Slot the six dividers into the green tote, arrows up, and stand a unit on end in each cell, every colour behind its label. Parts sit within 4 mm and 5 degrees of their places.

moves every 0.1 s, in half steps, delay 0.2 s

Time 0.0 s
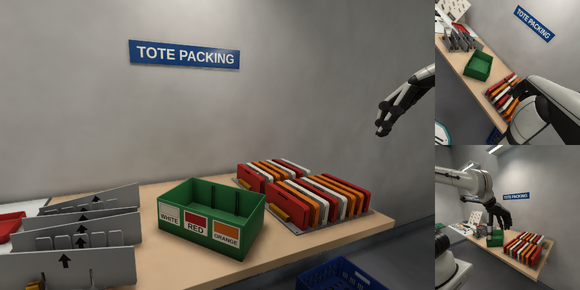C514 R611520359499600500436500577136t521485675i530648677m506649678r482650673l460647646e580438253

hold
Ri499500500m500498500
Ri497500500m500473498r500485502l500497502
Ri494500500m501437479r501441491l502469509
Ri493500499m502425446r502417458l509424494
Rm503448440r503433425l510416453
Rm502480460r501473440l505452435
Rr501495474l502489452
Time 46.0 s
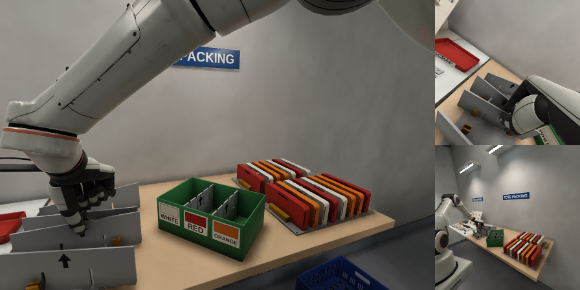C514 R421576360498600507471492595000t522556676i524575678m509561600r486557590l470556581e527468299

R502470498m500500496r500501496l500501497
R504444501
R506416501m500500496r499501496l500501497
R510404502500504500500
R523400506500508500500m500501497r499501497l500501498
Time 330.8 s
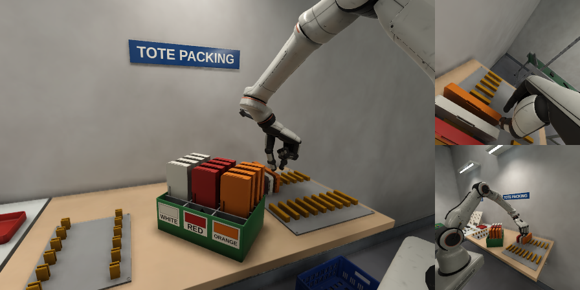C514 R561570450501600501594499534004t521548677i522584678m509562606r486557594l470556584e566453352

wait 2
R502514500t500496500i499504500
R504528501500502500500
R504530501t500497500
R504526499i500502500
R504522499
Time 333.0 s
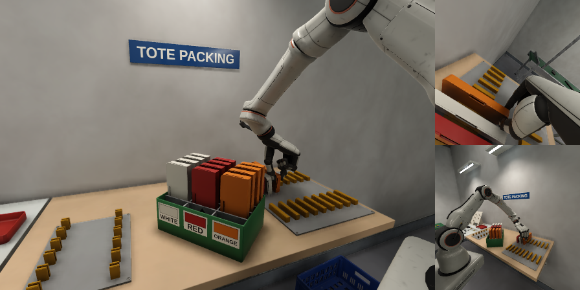C514 R562581450501600500594499533005t521547676i522585678m509562602r486557591l470556581e565458357

R500470500504500503500m500500496r500501496l500501497
R499442504510500504500m500500496r500501496l500501497
R496418513512500504500m500500496l500501497
R490412525513500504500m500501496r499501497
R483416544515500505500
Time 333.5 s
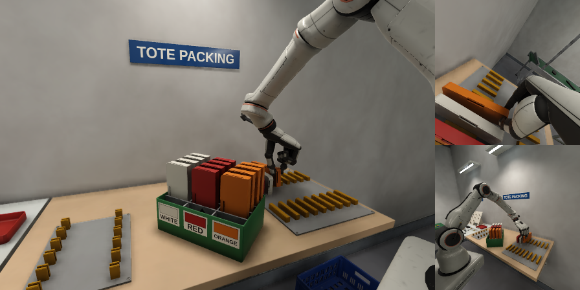C514 R561573451499600505594499533005t521547676i522585678m509562595r486558585l470558576e566454354

R478426557515500507500t501506498r499502498
R474440571513500506500
R471454576513500504500
R472468572513500504500
R478470561512498504500
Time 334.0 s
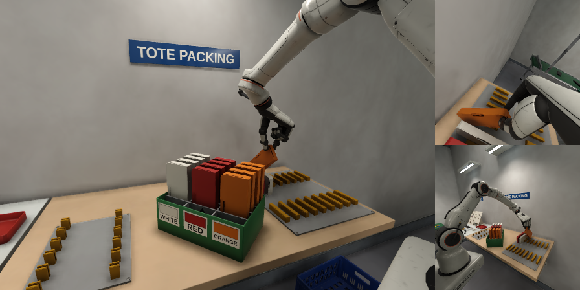C514 R555553468494598518594499533005t521547676i522585678m509563593r485560582l469558575e567452351

R487456538508498503500
R493440519506500501500
R497436508
R497446504
R500468502
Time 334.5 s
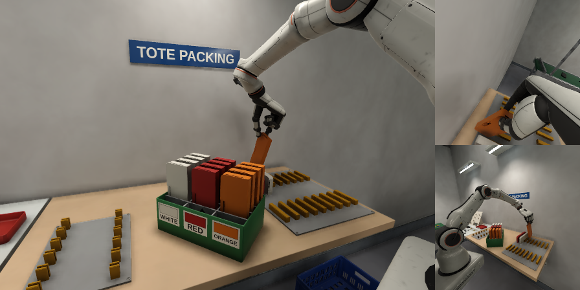C514 R550541480493597524594499533006t521547676i522585678m509563593r485560582l469558575e565457356

hold
hold
hold
hold
hold
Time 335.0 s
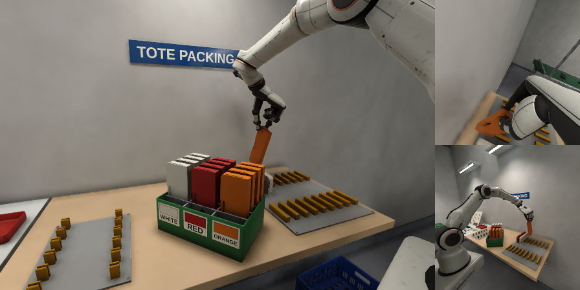C514 R550536481492597525594499533006t521547676i522585678m509563593r485560582l469558575e565457356

hold
R502496498
hold
hold
hold
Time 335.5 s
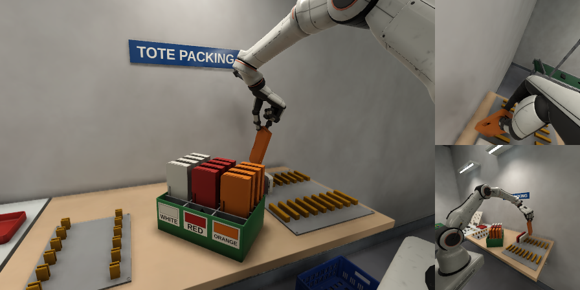C514 R550536481492597525594499533006t521547676i522585678m509563593r485560582l469558575e565457356

R499470496t502512497i502488496m500500501r500500501
R498440489500498500500t503520494i504480493
R492414476498496500500t503525492i504475491m500500499r500501499
R486408463496494497500i504475490m500501497r500501498l500501499
R478410448497492495500t503525491r500501497l500501498
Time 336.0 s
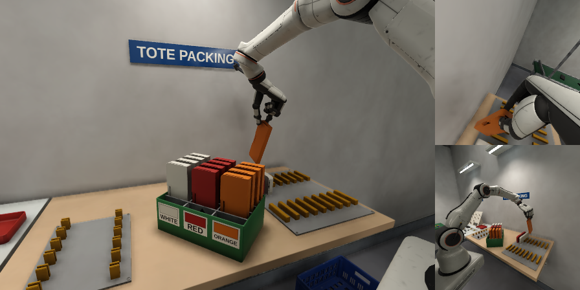C514 R550527480492597525594499534004t522548676i523584678m509563593r486560583l469558575e566455354

R472420435495490495500m500500498
R468428426493486495500
R467436419493486493500
R466446413493486493500
R462454411491484492500
